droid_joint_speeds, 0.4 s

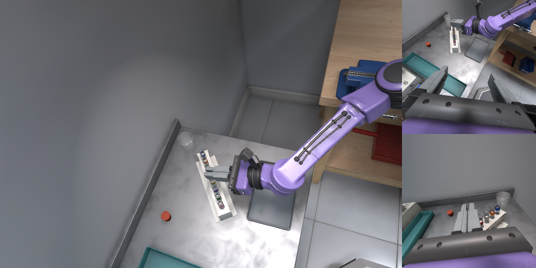R joints 74 51 82 104 -27 56 87, 667 -186 147, 96 10 -24, 10 -99 -2, 5. L joints 159 43 25 133 -14 -18 136, 435 71 261, 30 -68 -67, -92 -38 -2, 94. Torso joints 769. Camera 440 69 884, 34 -42 -84, -92 -34 -20

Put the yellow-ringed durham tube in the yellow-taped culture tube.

[0.00, -0.01, -0.01, -0.02, -0.01, -0.01, 0.00, 0.94, 0.00, 0.00, 0.00, 0.00, 0.00, 0.00, 0.00, 0.00, 0.000]
